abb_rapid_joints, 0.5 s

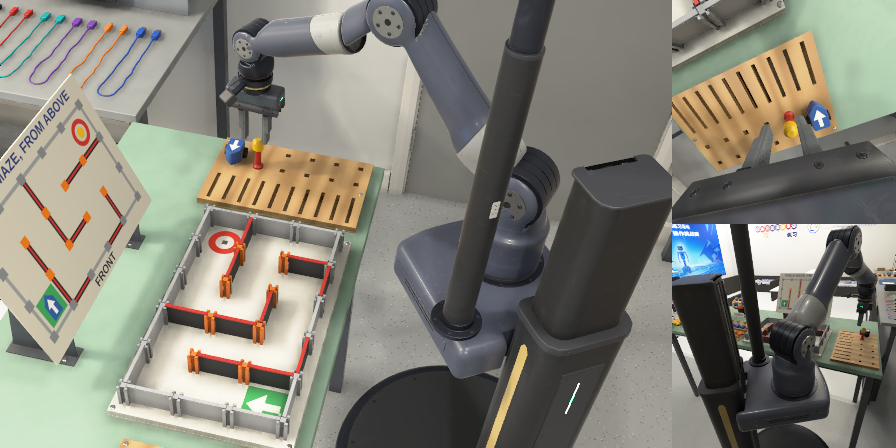R joints -38 52 62 0 66 -104, 500 352 106, -1 0 -100, 61 79 0, 36. Torso joints 507. Base. Camera -840 743 1168, 67 -30 -68, -35 -94 7
MoveAbsJ [-38.4,52.0,62.2,0.4,66.0,-104.0], vmax, fine, tool0;
g_MoveTo 35.7;
Set_torso [507.4];
Set_base [0.0,0.0,0.0];

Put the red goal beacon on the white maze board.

MoveAbsJ [-35.9,53.7,59.8,0.3,66.4,-112.0], vmax, fine, tool0;
Set_base [0.0,-0.1,0.0];
